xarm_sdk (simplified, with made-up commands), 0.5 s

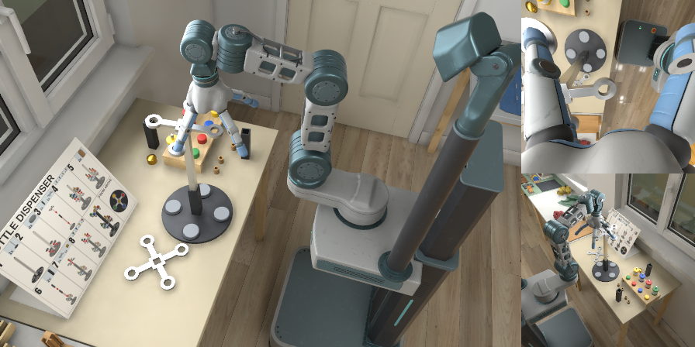R 467 53 414, -9 -1 -100, -80 59 7, 160, tips 0 -117 144, 121 0 139, 0 120 140, -114 0 147. Base. Camera 136 819 1281, 16 -60 -78, -96 -29 2
arm.set_servo_cartesian([466.9, 52.9, 413.9, 176.1, -3.7, -126.3])
arm.set_gripper_position(850)
arm.move_thumb(0.0, -116.9, 144.5)
arm.move_index(121.3, 0.0, 139.4)
arm.move_middle(0.0, 120.4, 140.1)
arm.move_ring(-113.7, 0.0, 146.8)
base.move(0.0, 0.0, 0.0)

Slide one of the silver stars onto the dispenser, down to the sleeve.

arm.set_servo_cartesian([467.4, 52.3, 336.1, 180.2, 0.3, -126.4])
arm.move_thumb(0.0, -129.8, 128.5)
arm.move_index(121.6, 0.0, 139.2)
arm.move_middle(0.0, 121.8, 138.8)
arm.move_ring(-132.6, 0.0, 123.3)
